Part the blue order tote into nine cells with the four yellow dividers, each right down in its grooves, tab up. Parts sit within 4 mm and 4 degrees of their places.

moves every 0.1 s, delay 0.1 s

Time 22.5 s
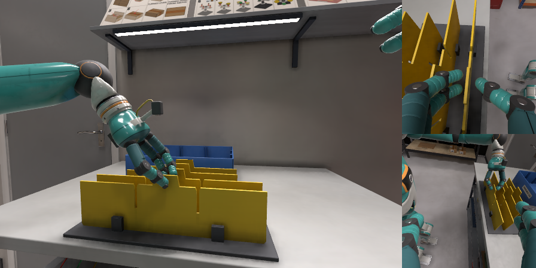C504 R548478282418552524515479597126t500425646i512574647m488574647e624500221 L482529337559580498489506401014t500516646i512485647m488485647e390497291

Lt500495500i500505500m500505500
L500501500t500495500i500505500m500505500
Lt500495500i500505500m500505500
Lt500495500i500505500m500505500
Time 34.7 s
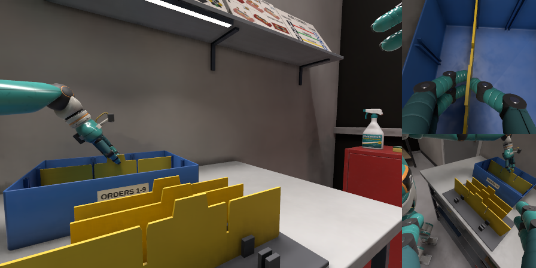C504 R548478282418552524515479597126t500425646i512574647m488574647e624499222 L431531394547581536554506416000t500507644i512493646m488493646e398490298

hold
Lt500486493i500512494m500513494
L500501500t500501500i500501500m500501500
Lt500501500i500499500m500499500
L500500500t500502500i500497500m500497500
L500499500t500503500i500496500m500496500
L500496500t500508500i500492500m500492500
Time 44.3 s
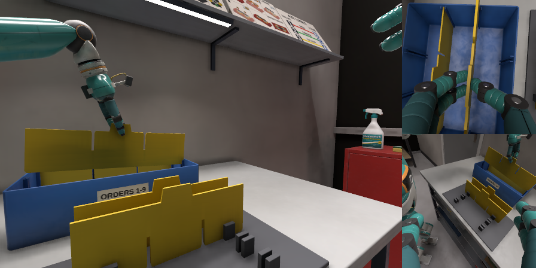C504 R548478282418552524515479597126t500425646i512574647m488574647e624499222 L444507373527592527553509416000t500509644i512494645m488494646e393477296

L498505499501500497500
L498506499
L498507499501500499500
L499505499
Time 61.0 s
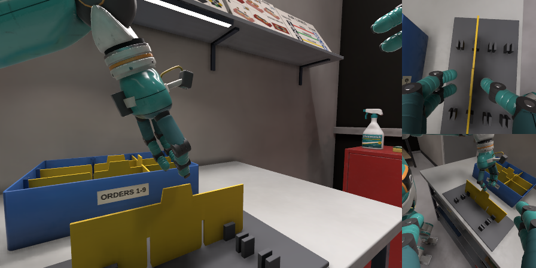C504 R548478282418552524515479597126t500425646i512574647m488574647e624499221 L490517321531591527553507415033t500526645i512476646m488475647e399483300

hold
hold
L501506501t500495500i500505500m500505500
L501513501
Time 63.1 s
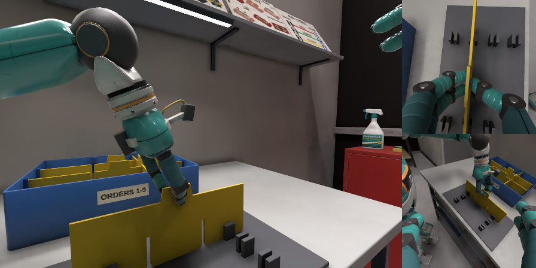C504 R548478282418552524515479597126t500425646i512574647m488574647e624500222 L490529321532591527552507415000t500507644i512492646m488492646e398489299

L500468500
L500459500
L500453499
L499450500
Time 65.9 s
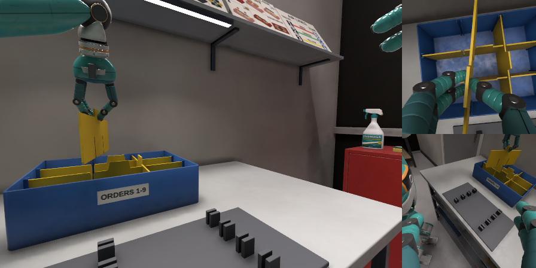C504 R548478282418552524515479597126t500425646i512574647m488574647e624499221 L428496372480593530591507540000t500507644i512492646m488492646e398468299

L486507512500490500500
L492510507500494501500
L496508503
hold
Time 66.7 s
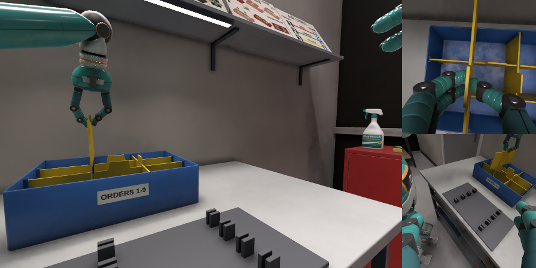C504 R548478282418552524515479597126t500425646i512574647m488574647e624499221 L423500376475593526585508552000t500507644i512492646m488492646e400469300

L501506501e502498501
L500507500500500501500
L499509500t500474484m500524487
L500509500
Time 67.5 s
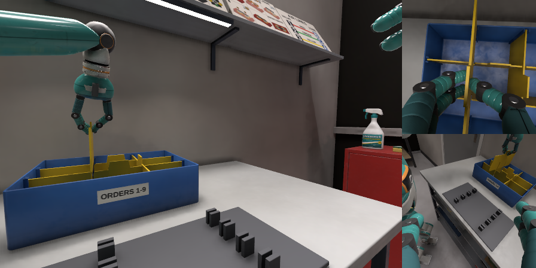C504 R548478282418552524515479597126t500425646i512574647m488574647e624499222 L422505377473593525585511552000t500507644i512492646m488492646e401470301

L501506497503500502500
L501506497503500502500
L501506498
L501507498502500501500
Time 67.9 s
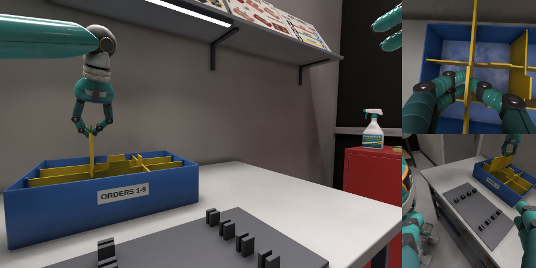C504 R548478282418552524515479597126t500425646i512574647m488574647e624499222 L423508376471591529584511553000t500507644i512492646m488492646e398472299

hold
hold
hold
hold
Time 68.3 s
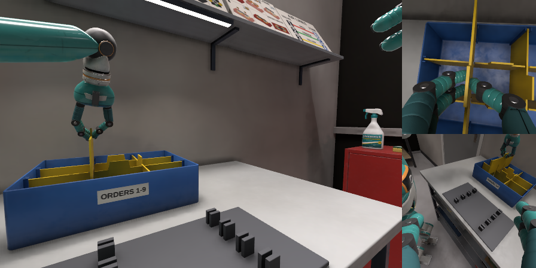C504 R548478282418552524515479597126t500425646i512574647m488574647e624499222 L423509376470591530584510553000t500507644i512492646m488492646e397473299

L500510500
L500520500
L500528500
L500530500501500501500
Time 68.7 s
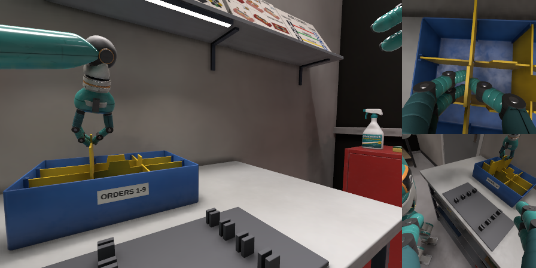C504 R548478282418552524515479597126t500425646i512574647m488574647e624499222 L423516376470591530584510553000t500507644i512492646m488492646e397476299

L500532500
L500531500501500500500
L500526500501500500500
L500520500
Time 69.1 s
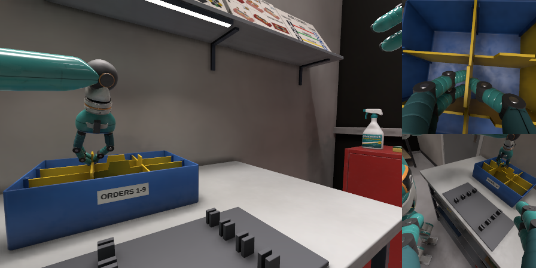C504 R548478282418552524515479597126t500425646i512574647m488574647e624499222 L423529375469590531584510553000t500507644i512492646m488492646e395482298

L500511501
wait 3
Lt500486493i500512494m500513494
L500500501t500501500i500501500m500501500
Lt500501500i500499500m500499500
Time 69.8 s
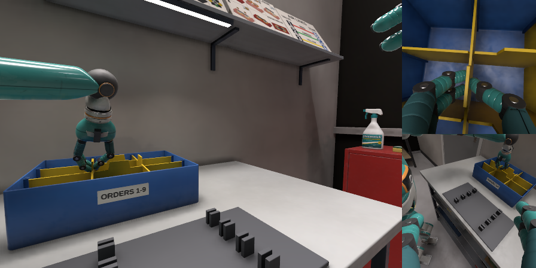C504 R548478282418552524515479597126t500425646i512574647m488574647e624499222 L423532375469590531584510553000t500507645i512491646m488491646e395483298

L500499501t500502500i500498500m500498500
L500498501t500503500i500497500m500497500
L500495500t500509500i500492500m500493500
L500489500t500517500i500484499m500484499e500492500
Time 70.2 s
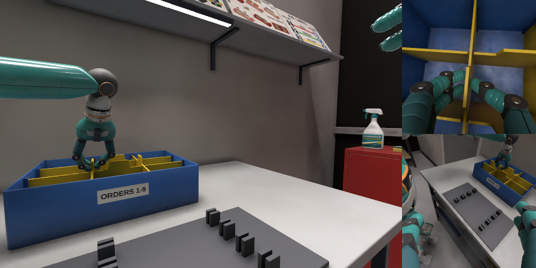C504 R548478282418552524515480597126t500425646i512574647m488574647e624499222 L423531375469590531584510553008t500512645i512487647m488487647e395482298

L500481499t500523501i500478500m500478500
L500472499t500526500i500474500m500474500
L501467500t500527500i500473500m500473500
L500464500t500527500i500473500m500473500
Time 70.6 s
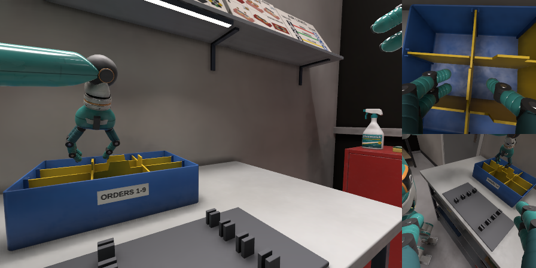C504 R548478282418552524515479597126t500425646i512574647m488574647e624499221 L424520375470590531584510553066t500542646i512458647m488459647e396478298

L500466499t500527500i500473500m500476500
L500473500t500522501i500477500m500477500
L500481500t500514500i500485499m500484499
L500491500t500507499
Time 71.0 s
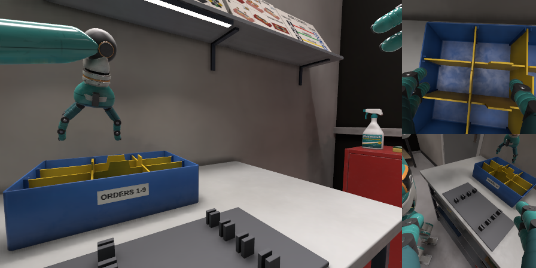C504 R548478282418552524515479597126t500425646i512574647m488574647e624500221 L424508375469590531584510553126t500572647i512428647m488429647e397473299

Lt500504499
L500500500t500502499
Lm500499500
hold
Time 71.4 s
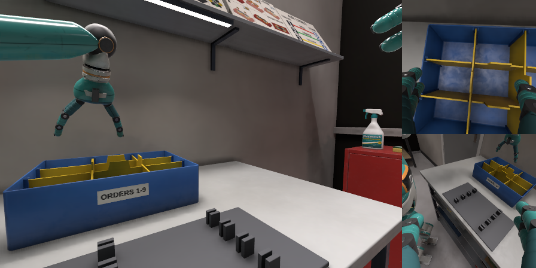C504 R548478282418552524515479597126t500425646i512574647m488574647e624499221 L423507375469590531584510553126t500575646i512426647m488426646e397473299

hold
hold
hold
hold
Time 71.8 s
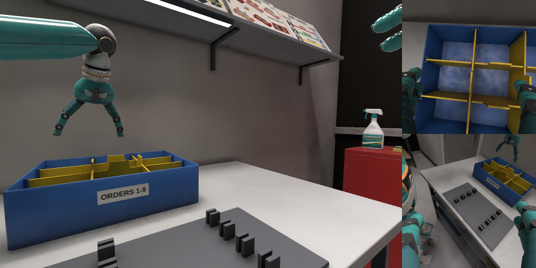C504 R548478282418552524515479597126t500425646i512574647m488574647e624499221 L424507375469590531584510553126t500575645i512426647m488426646e397473299

hold
hold
hold
hold
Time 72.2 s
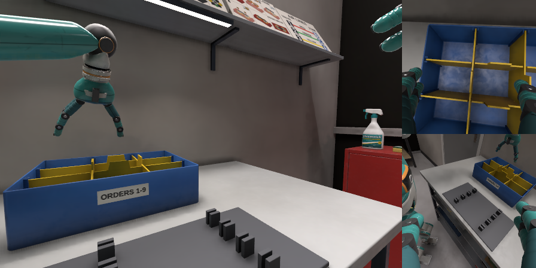C504 R548478282418552524515479597126t500425646i512574647m488574647e624499221 L424507375469590531584510553126t500575645i512426647m488426646e397473299

done
